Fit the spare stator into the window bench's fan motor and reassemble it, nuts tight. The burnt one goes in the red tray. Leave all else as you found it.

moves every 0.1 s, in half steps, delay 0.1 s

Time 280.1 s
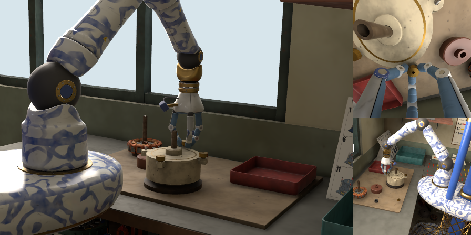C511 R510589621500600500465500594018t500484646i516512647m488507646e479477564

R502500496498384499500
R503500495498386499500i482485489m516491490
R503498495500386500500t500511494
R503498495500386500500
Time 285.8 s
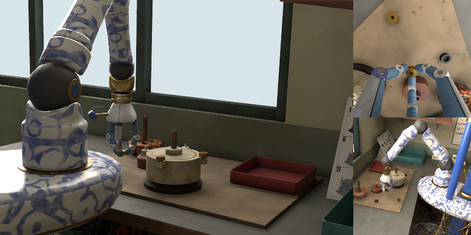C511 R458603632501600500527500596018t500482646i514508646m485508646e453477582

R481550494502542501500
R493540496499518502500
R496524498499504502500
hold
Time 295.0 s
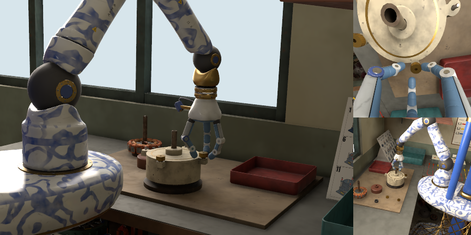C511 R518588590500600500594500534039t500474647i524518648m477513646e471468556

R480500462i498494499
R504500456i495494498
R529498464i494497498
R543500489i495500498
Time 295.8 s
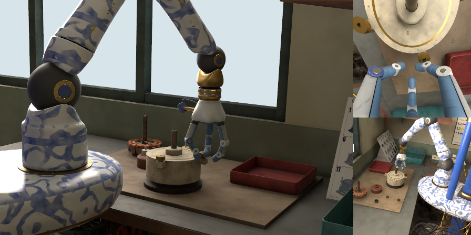C511 R523588585500600500594500534030t500474647i514508643m477513646e474469555

R476502530i511506505
R465502513i512505505
R461502497i511498503
R467498477i506495501
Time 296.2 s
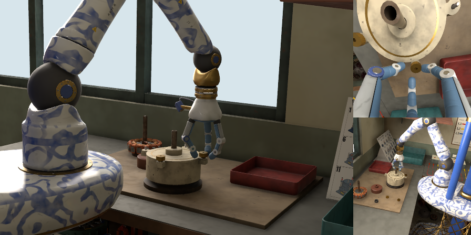C511 R518588589500600500594500534040t500474647i525520648m477513646e471468556

R479498463i501494499
R505500457i498496499
R529500464i496497498
R541500488i494499499
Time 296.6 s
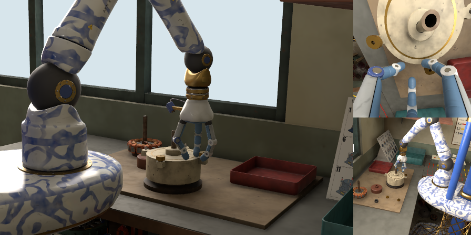C511 R516588582500600500594500535040t500474647i531510648m477513646e470466552

R544502515i494502499
R531502535i497506501
R514502542i503509503
R492502539i508511505
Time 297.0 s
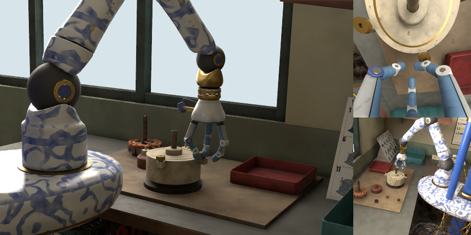C511 R523588585500600500594500534029t500474647i514506642m477513646e474469555

R477504533i512511506
R466504516i515508506
R460502498i516502504
R467500477i509497501
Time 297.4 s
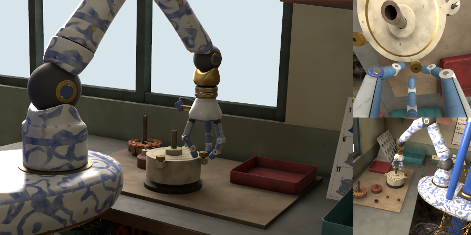C511 R518588589500600500594500534040t500474647i524522648m477513646e471468556

R479500463i502497500
R505500457i499495499
R528498461i495495499
R543500487i491497498
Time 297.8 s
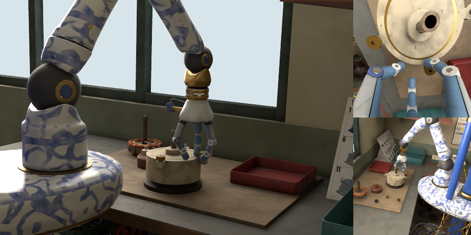C511 R516588582500600500594500535043t500474647i534513648m477513646e470466552

R546500516i490500499
R533502536i495505500
R514504542i502508503
R492504539i507511504
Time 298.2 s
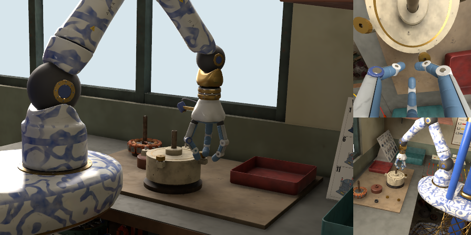C511 R523588585500600500594500534029t500474647i514506643m477513646e474469555

R479504534i512510505
R484502530i514507505
R493500526i512500503
R500500516i504497501
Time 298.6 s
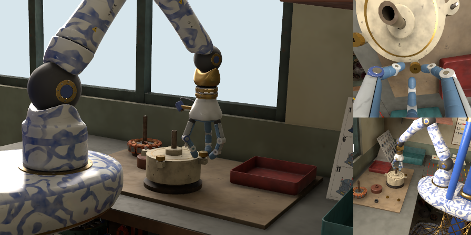C511 R520588591500600500594500534038t500474646i523519647m477513646e473469558

Ri499495499
Ri497496499
Ri497497499
hold
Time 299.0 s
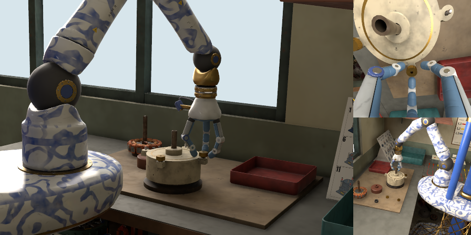C511 R520588592500600500594500534037t500474647i523514647m477513646e473470558

R498500492
R495500484
R483498481
R471498482
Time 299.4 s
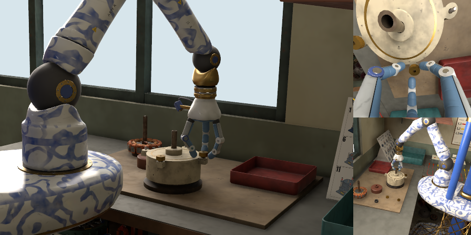C511 R519588590500600500594500534037t500474647i524514647m477513646e472468557

R470500472
R478500461
R505500455i495498498
R528498461
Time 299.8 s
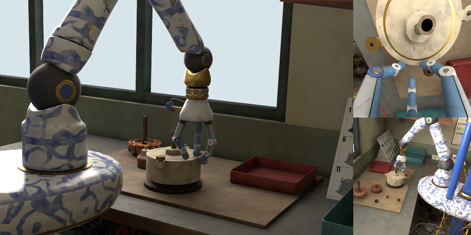C511 R515588583500600500594499534036t500474647i524511647m477513646e469466553

R543500487i496501499
R543502517i498503500
R528502536i500504501
R509502542i504505502
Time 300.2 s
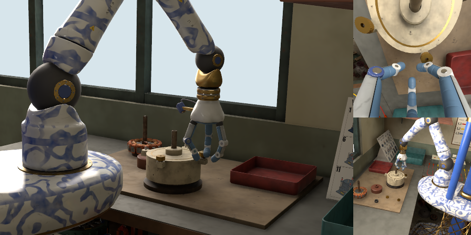C511 R523588584500600500594500534031t500474647i516510644m477513646e474468554

R490500538i507505503
R476500528i508502503
R465500513i507501502
R462500495
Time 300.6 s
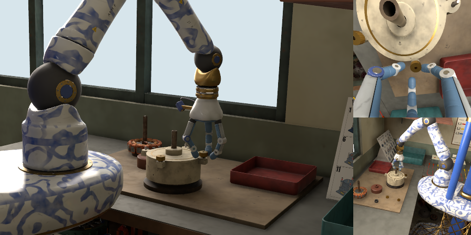C511 R519588590500600500594500534039t500474647i524519648m477513646e472468556

R468498475i501496500
R477498462i499494499
R504500456i496494499
R530500462i495495498
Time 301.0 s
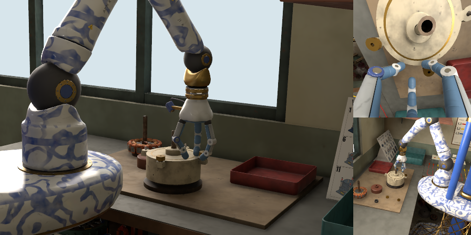C511 R515588583500600500594499534039t500474647i527513648m477513646e469466553

R543500487i495498499
R546500516i496501499
R531500535i500504501
R513502543i504507503
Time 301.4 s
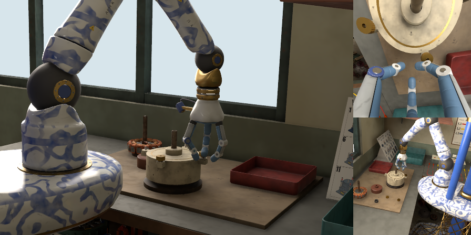C511 R523588584500600500594500534029t500474647i515505643m477513646e473468554

R489502540i507510504
R479502534i512509505
R481502531i515507505
R490502526i515500504
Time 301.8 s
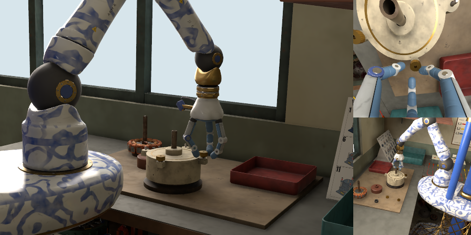C511 R520588591500600500594500534037t500474646i521518647m477513646e473469557

R500500516i506497501
R502500505i499496499
Ri496496499
hold
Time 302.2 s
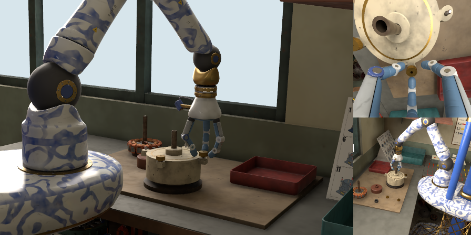C511 R520588593500600500594500534038t500474647i525514647m477513646e473470558

hold
R498500492
R495500484
R483500481
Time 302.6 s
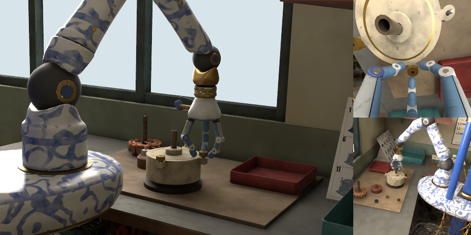C511 R520588591500600500594500534036t500474647i523513647m477513646e472469557

R472500480
R468500471i498499499
R478498461
R504498456i496499498
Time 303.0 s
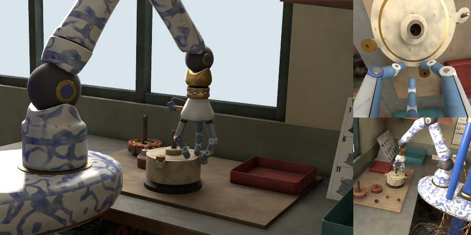C511 R514588585500600500594499534037t500474647i524513647m477513646e469466554

R529500464i497499499
R543500489
R544500515i498504500
R531502535i501506501
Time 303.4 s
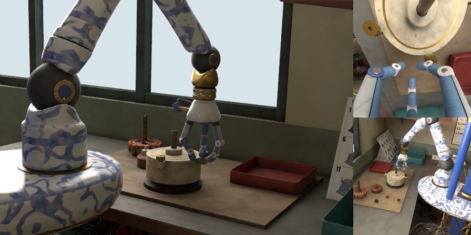C511 R521588582500600500594500534031t500474647i517508644m477513646e472467553

R511502543i504507503
R490502538i507506504
R478502531i509503503
R483500527i507502502
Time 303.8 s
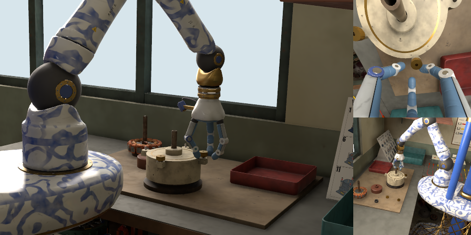C511 R521588589500600500594500534037t500474647i520519647m477513646e473469557

R494500524i505499501
R500500516i501496500
Ri499495499
hold
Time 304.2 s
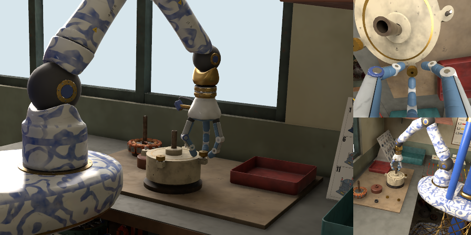C511 R520588593500600500594500534037t500474647i524515647m477513646e473470558

hold
R502500501t500505500i495497500m504498500
R502500501500498500500
Rt500505500i495497500m504498500
R500500500500496500500t500505500i495497500m504498500
